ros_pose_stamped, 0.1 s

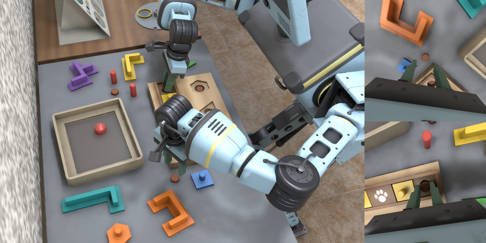R 475 -137 53, 26 -2 -97, -9 -100 0, 24. L 555 189 70, 0 0 -100, 43 -90 0, 44. Base. Camera 757 838 1022, -21 -63 -75, -95 32 0
right_pose: {position: {x: 0.4750, y: -0.1371, z: 0.0531}, orientation: {x: 0.990, y: -0.043, z: 0.132, w: 0.003}}
right_gripper: {position: 0.0241}
left_pose: {position: {x: 0.5545, y: 0.1885, z: 0.0704}, orientation: {x: 0.976, y: 0.219, z: -0.001, w: 0.001}}
left_gripper: {position: 0.0442}
base: {forward: 0.0000, left: 0.0000, turn_left: 0.000}

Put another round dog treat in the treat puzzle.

right_pose: {position: {x: 0.4750, y: -0.1371, z: 0.0471}, orientation: {x: 0.990, y: -0.043, z: 0.132, w: 0.003}}
right_gripper: {position: 0.0213}
left_pose: {position: {x: 0.5544, y: 0.1885, z: 0.0705}, orientation: {x: 0.976, y: 0.220, z: -0.001, w: 0.001}}
